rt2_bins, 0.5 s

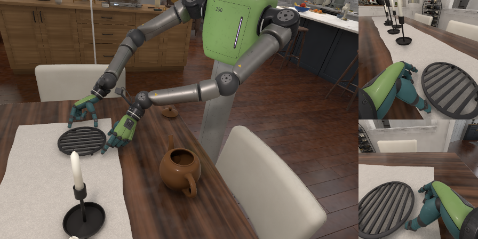R 691 -280 21, 41 47 -78, 75 -66 0, 64, tips 18 -9 123, 17 96 127, 6 44 74, -10 40 66, -21 39 60. L 690 -111 23, 41 -46 -79, -75 -66 1, 70, tips 15 13 123, 17 -100 125, 6 -43 74, -10 -40 66, -22 -39 59. Camera 1132 517 640, -69 -48 -54, -62 77 12

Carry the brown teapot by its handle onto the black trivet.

0 107 118 162 128 128 128 67 126 126 128 127 132 127 128 128 128 128 128 128 128 128 128 107 137 162 128 128 129 65 128 128 128 128 127 128 128 128 128 128 128 128 128 128 128
